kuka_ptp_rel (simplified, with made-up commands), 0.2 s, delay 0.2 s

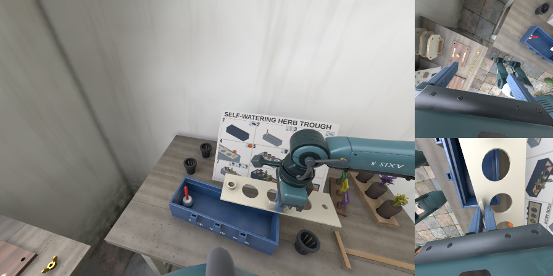R joints 91 50 -101 123 -95 81 -6, 368 -176 155, 0 0 -100, 98 -19 0, 7. L joints 15 134 2 99 136 -100 8, 305 425 485, 0 0 -100, 0 -100 0, 110. Torso joints 488. Base. Head 4 38. Camera 116 5 578, 79 5 -62, 6 -100 0

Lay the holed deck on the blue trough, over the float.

R: PTP_REL {A1 -0.04, A2 0.02, A3 -0.03, A4 0.01, A5 -0.05, A6 -0.03, A7 0.00}
R: GRIP(0.0)
SET_base({forward 0.0, left 8.0, turn_left -2.66})
